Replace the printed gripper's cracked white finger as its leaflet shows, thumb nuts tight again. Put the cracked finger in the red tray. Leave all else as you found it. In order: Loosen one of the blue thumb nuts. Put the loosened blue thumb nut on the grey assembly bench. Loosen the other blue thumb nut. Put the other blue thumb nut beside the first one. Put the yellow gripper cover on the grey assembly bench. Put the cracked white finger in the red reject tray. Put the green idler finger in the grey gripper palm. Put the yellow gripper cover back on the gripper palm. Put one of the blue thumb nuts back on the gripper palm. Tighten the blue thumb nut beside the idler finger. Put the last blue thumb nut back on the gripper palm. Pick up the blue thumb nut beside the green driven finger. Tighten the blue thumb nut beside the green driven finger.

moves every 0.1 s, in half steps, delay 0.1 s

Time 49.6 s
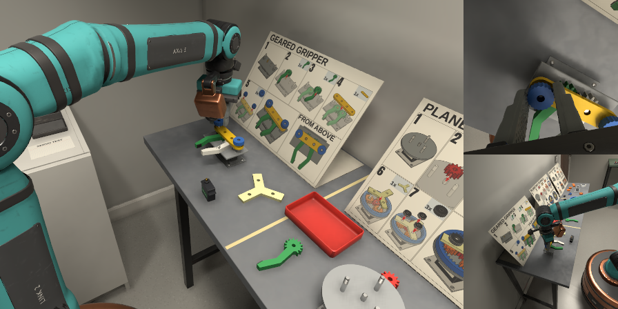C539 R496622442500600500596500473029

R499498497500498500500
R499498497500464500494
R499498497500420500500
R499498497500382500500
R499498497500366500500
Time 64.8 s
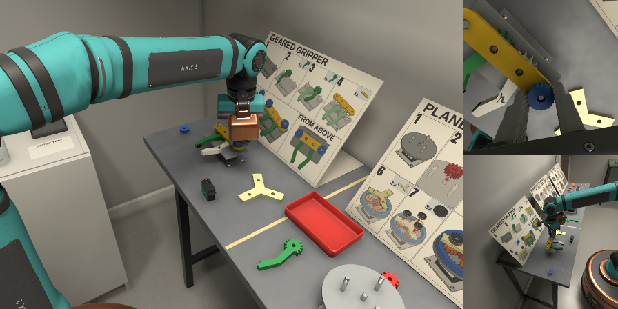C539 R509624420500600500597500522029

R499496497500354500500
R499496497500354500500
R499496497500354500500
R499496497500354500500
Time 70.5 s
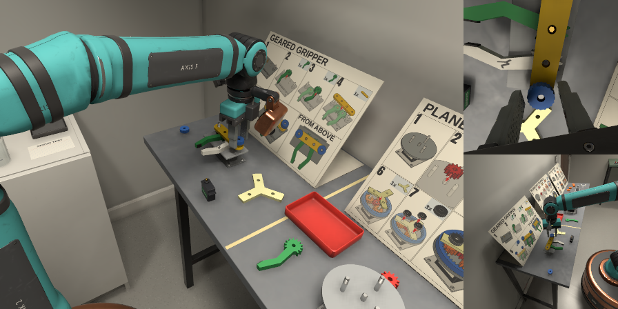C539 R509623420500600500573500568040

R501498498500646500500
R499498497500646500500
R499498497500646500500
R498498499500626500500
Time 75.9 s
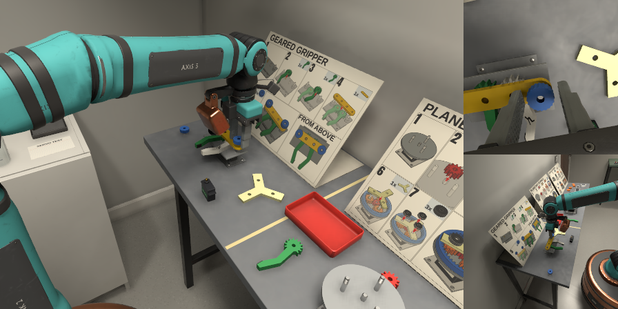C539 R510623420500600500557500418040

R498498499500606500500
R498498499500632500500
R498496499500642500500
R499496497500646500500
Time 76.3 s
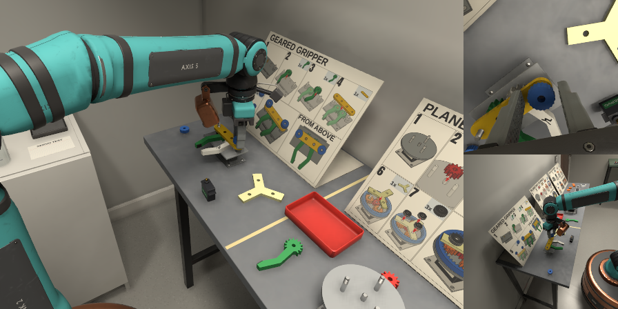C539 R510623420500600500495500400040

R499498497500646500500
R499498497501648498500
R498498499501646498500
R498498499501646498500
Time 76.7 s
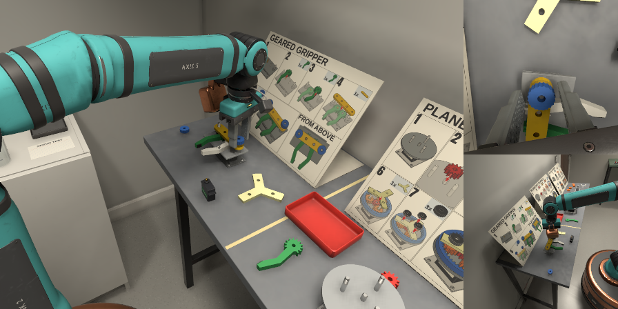C539 R510623420500600500423500436040

R498498499500646500500
R499498497500646500500
R499498497500646500500
R498498499501646498500
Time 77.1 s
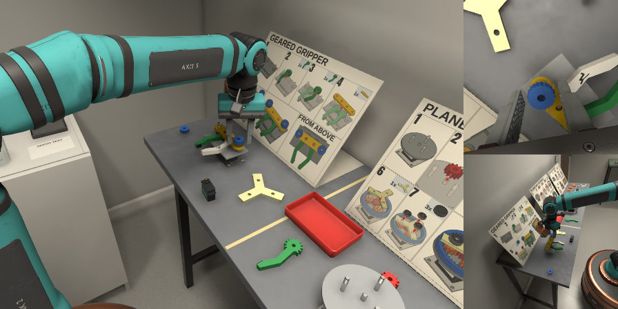C539 R510623420500600500400500503040

R498498499501646498500
R498498499501646498500
R498496499500646500500
R498496499500646500500
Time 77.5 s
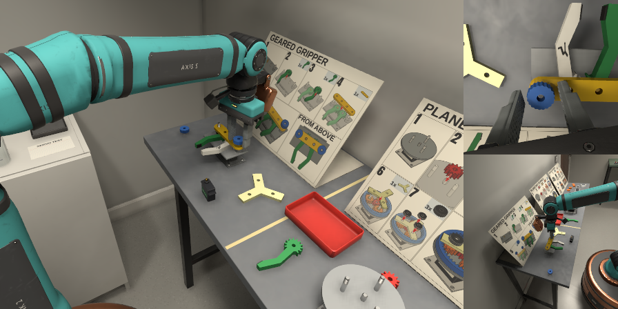C539 R510623420500600500442500582040

R498498499500646500500
R499498497500646500500
R499498497500646500500
R499498497500646500500
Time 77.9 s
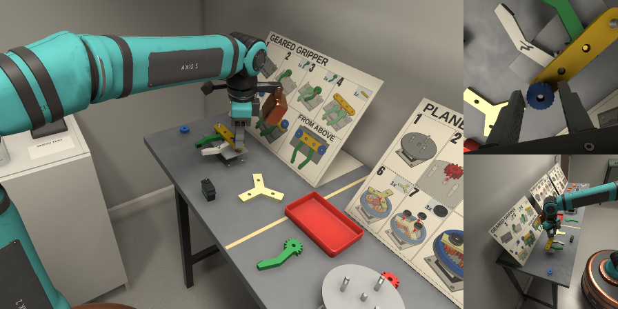C539 R510623420500600500510500599040

R498498499498646499500
R498498499498646499500
R498498499500646500500
R498498499500646500500
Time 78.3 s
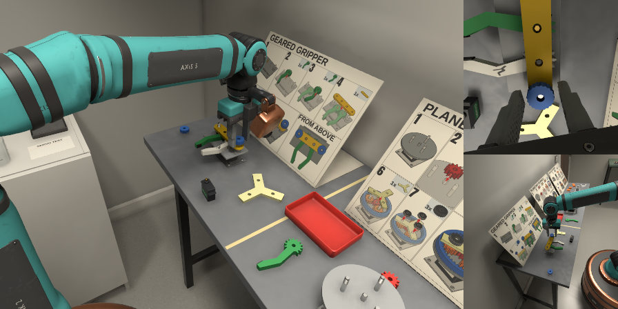C539 R510623420500600500586500552040

R498498499500646500500
R498498499500646500500
R498498499500626500500
R499498497500584500500
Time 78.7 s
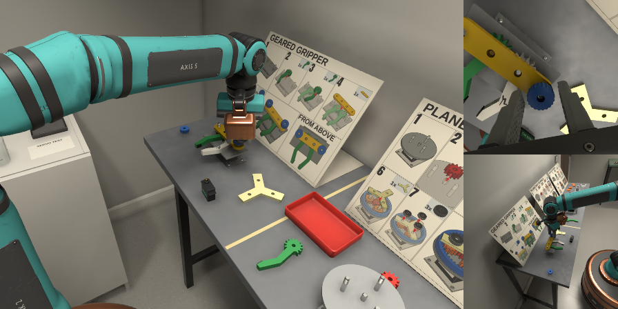C539 R509623420500600500598500483040

hold
hold
hold
R498496499
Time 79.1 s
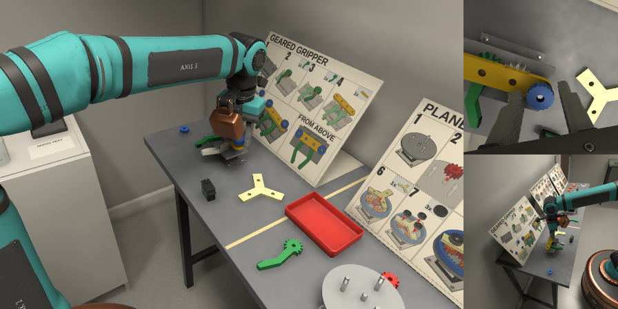C539 R510623420500600500590500457040

R498496499500500500484
hold
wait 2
R498498499500494500500
R498498499500458500493
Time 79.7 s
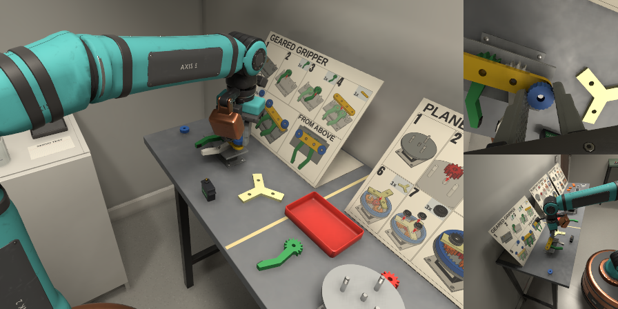C539 R509623420500600500590500457029

R498498499500414500504
R498498499500378500500
R498498499500360500500
R498498499500356500500
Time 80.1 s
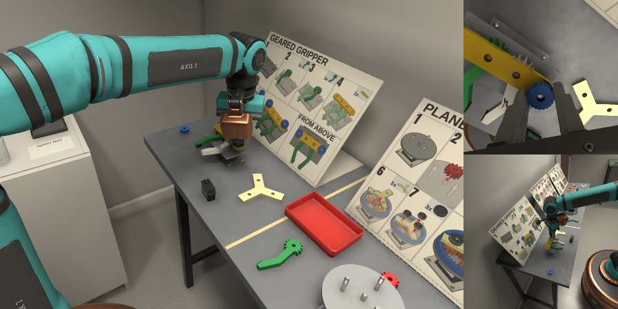C539 R509623420500600500600500502029

R498498499500354500500
R498498499499354502500
R498498499499354502500
R498498499499354502500
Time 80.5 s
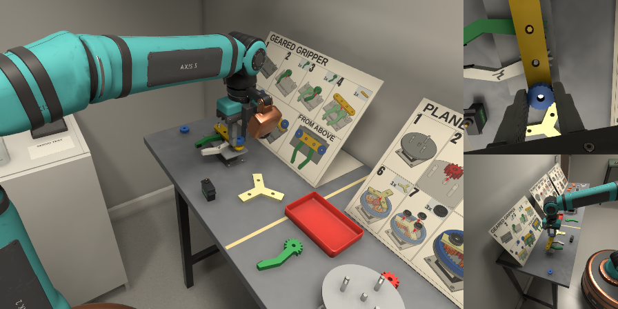C539 R509623420500600500567500575029

R498498499500354500500
R498498499502354501500
R498498499502354501500
R498498499502354501500
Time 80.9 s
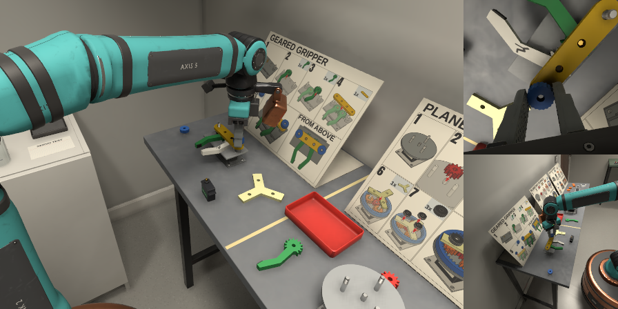C539 R509623420500600500491500600029

R498498499500354500500
R498498499500354500500
R498498499500352500500
R498498499500352500500
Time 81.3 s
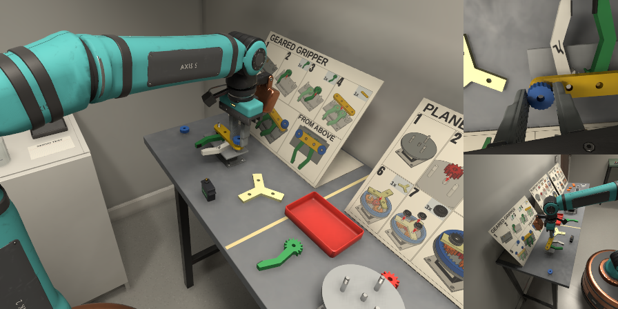C539 R509623420500600500428500569029

R498498499500354500500
R498498499500354500500
R498498499499354502500
R498498499499354502500
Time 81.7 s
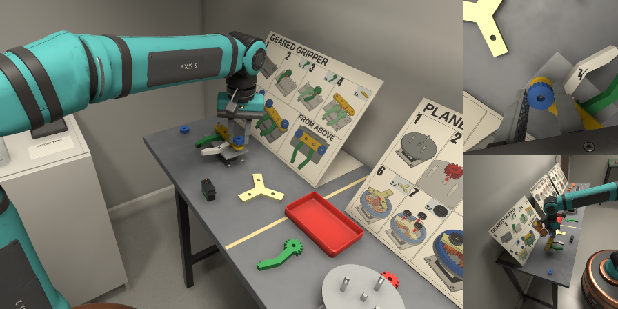C539 R509623420500600500401500483029

R498498499500354500500
R498498499500354500500
R498498499500354500500
R498498499500354500500
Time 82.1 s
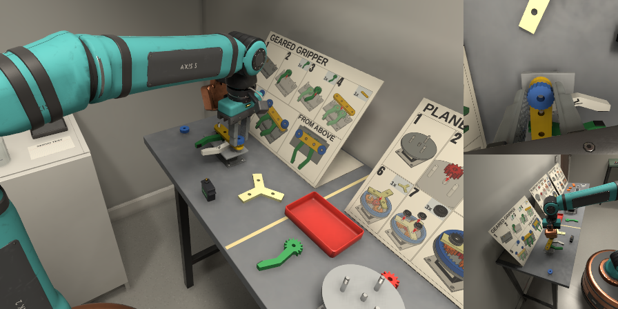C539 R509623420500600500445500416029

R498498499500354500500
R498498499500354500500
R498498499500358500500
R498498499500394500500
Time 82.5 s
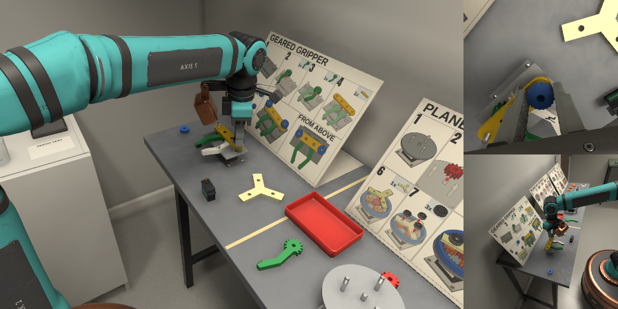C539 R509623420500600500514500401029

R498498499500438500500
hold
hold
hold
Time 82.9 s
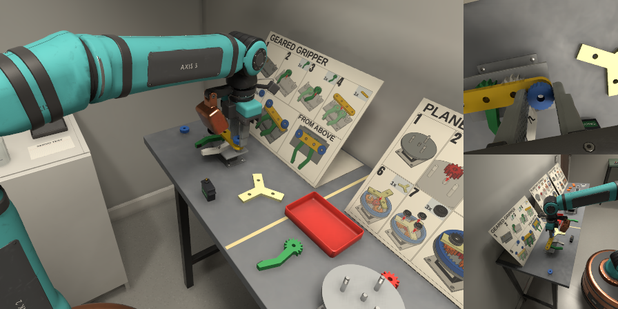C539 R509623420500600500557500418029

hold
R498498499500500500511
hold
hold
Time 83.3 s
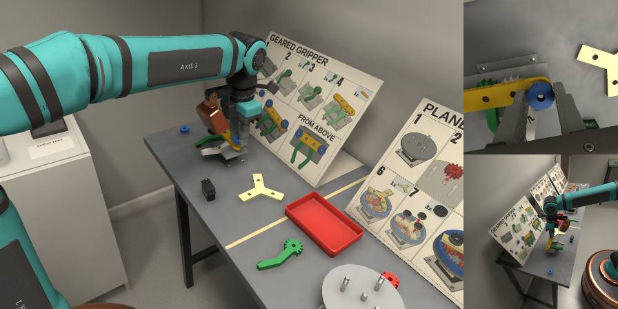C539 R509623420500600500557500418040

hold
R499498497500522500500
R499498497500564500500
R499498497500606500500
R498498499500632500500
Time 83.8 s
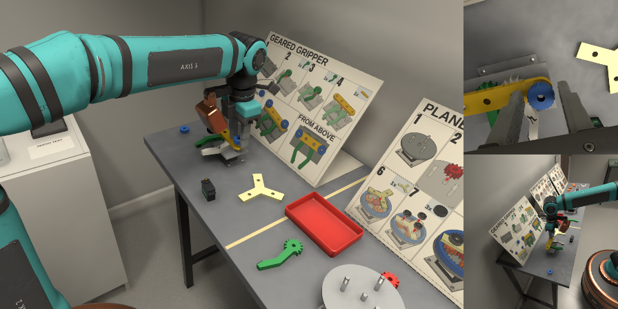C539 R509623420500600500541500409040

R498498499500642500500
R500498500500646500500
R499496497500646500500
R499496497500648500500
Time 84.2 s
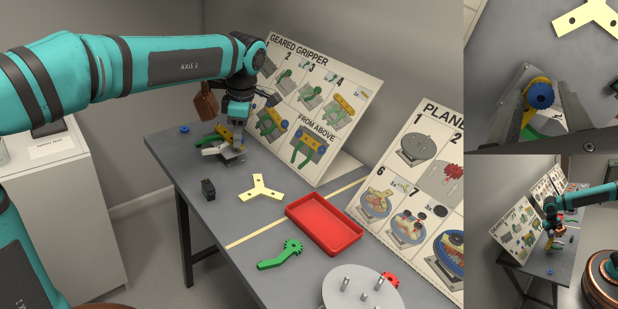C539 R510623420500600500464500407040

R499496497500646500500
R498498499501646498500
R498498499501646498500
R498498499501646498500
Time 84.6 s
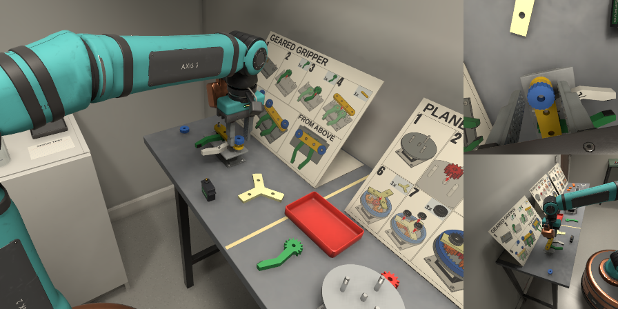C539 R510623420500600500407500463040

R498498499500646500500
R498498499500646500500
R498498499500646500500
R499498497501646498500
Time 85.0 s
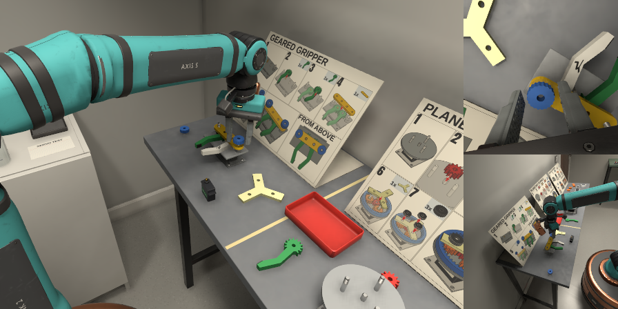C539 R510623420500600500406500533040

R499498497501646498500
R499498497500646500500
R498498499500646500500
R498498499500646500500
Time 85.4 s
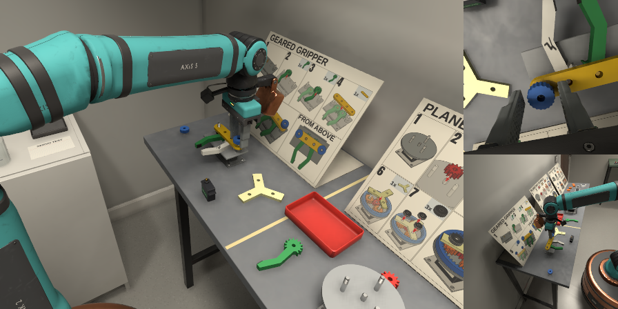C539 R510623420500600500460500592040

R498498499498646499500
R498498499498646499500
R498498499500646500500
R498498499500646500500
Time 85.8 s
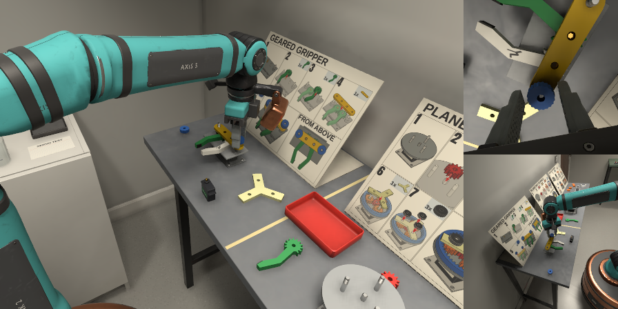C539 R509623420500600500540500592040

R498496499500646500500
R498496499500646500500
R500498500500646500500
R499498497500646500500
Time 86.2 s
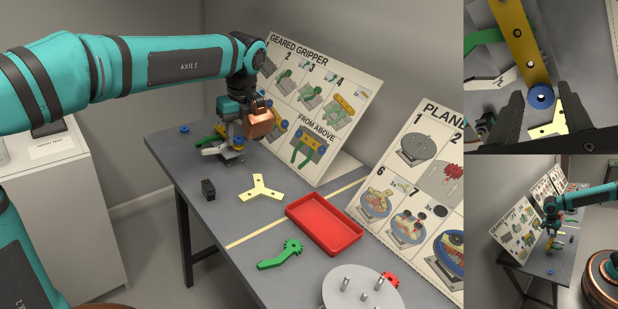C539 R509623420500600500597500523040

R499498497500626500500
R499498497500584500500
hold
hold
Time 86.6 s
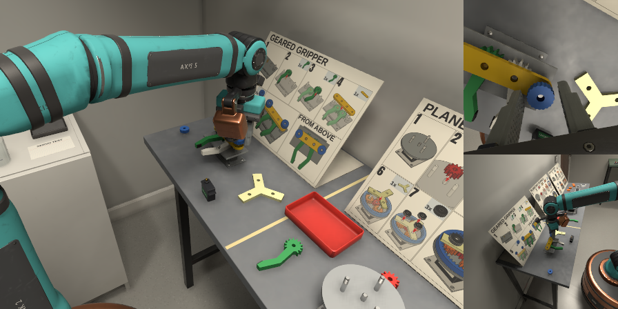C539 R509623420500600500593500463040

hold
hold
R498498499500500500484
hold
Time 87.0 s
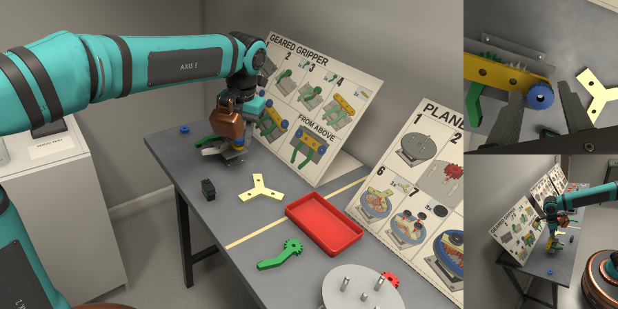C539 R510623420500600500590500457034

hold
hold
R498498499500494500500
R498498499500460500493
R498498499500418500504
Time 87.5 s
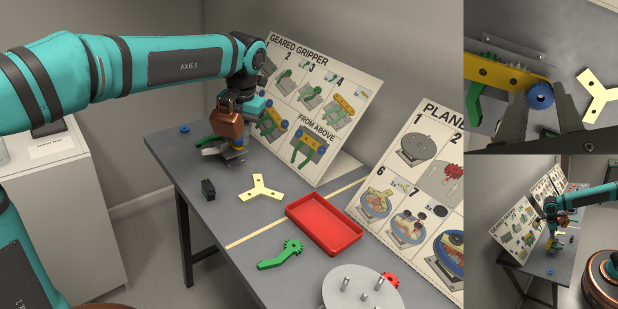C539 R509623420500600500592500462029

R498498499500382500500
R498498499500366500500
R498498499500360500500
R498498499500360500500
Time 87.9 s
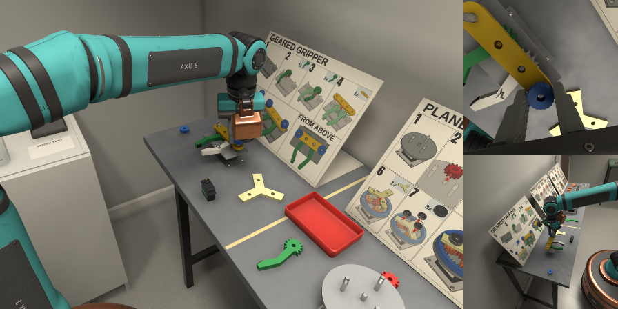C539 R509623420500600500596500529029

R498498499500358500500
R498498499500358500500
R498498499500358500500
R498498499500360500500
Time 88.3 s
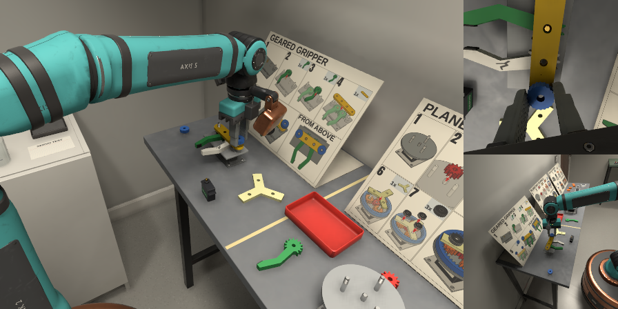C539 R509623420500600500546500589029

R498498499500360500500
R498498499500360500500
R498498499500358500500
R498498499500358500500
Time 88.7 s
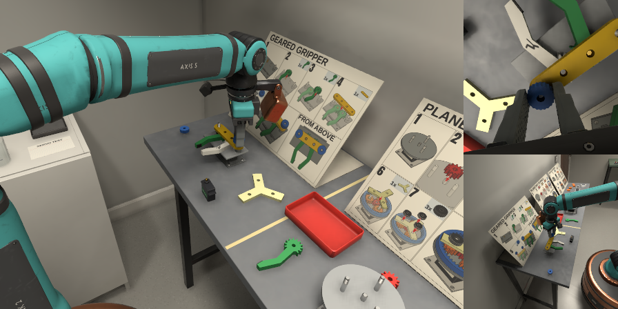C539 R509623420500600500479500598029

R498498499500358500500
R498498499500360500500
R498498499500360500500
R498498499500360500500
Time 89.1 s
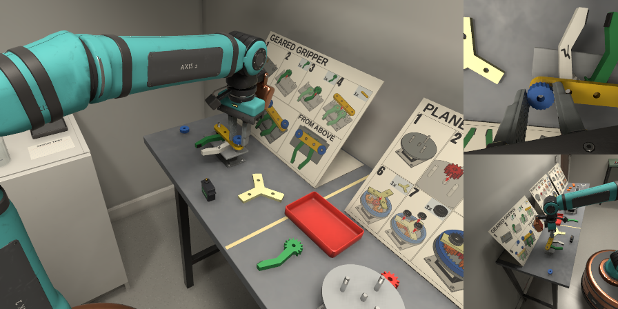C539 R509623420500600500415500553029

R498498499500358500500
R498498499500358500500
R498498499500358500500
R498498499500364500500
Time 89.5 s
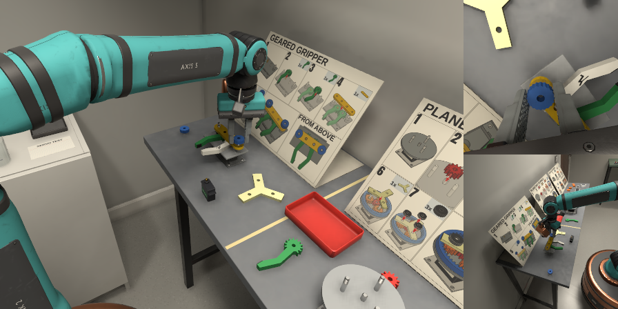C539 R509623420500600500403500477029

R499494497500400500500
R499492497500442500500
hold
hold
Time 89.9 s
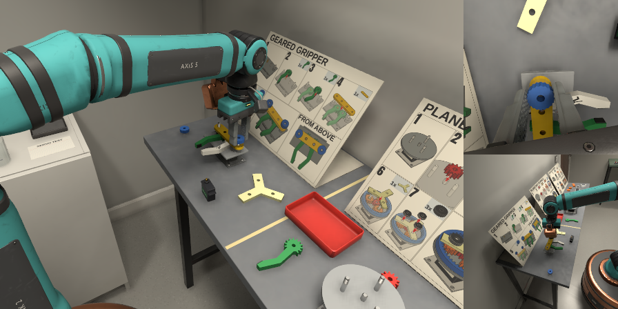C539 R509622420500600500429500430029

hold
hold
R500482500
R495468504
R470460523500504500500
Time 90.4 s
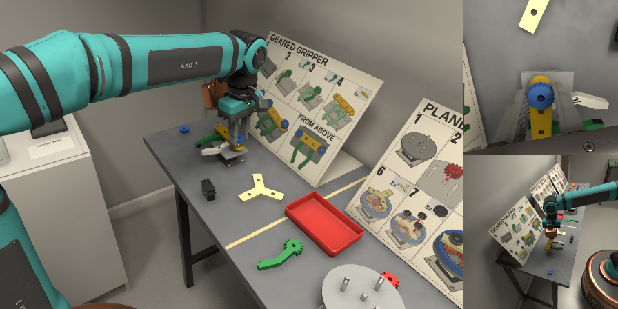C539 R510621420500600500429500430029

R441464545500506500500
R414476567500510500500
R401486578500514500500
R395494584502516501500
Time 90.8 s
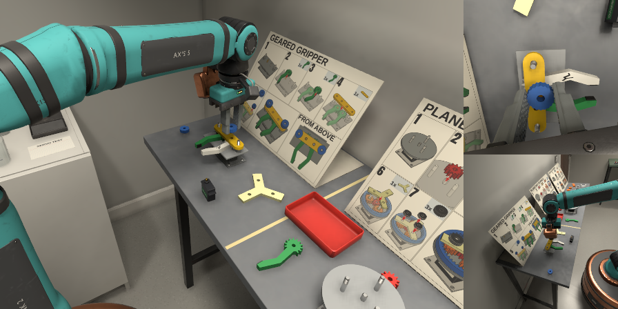C539 R502616426500600500427500432029

R394498585502518501500
R396510582502518501500
R402528577502518501500
R423562561502516501500
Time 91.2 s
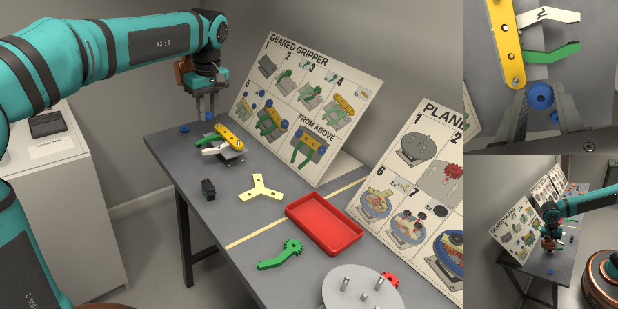C539 R486616440500600500421500439029

R445592542502512501500
R468608522
R484606509502504501500
R494586501
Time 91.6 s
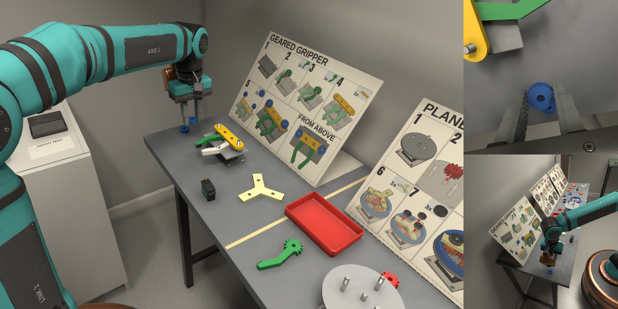C539 R475628448500600500417500445029

R498564499
R499538497
hold
hold
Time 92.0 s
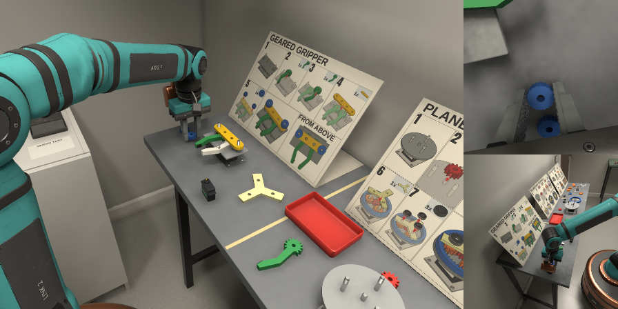C539 R475641449500600500416500446029

hold
R499498497500500500513
hold
hold
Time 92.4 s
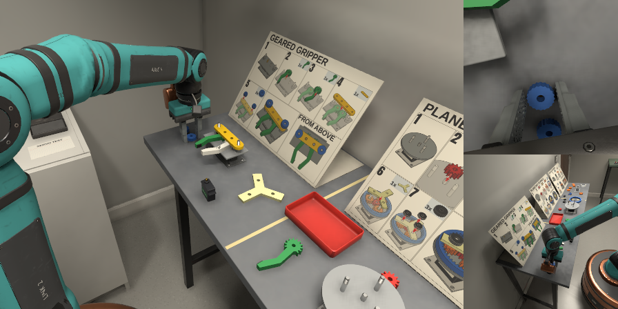C539 R475642449500600500416500446042

hold
R501492498
R501466498
R502434497
R506398492
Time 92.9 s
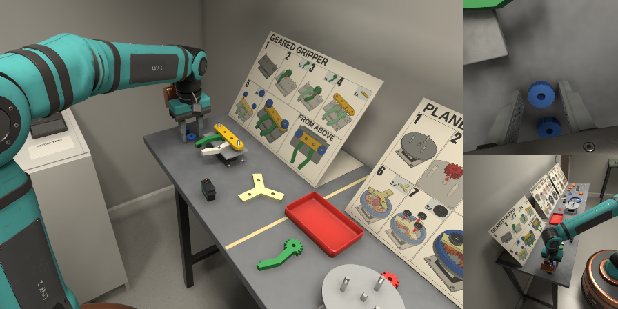C539 R475638449500600500416500446042

R516378487
R545386470
R574408451
R601444433
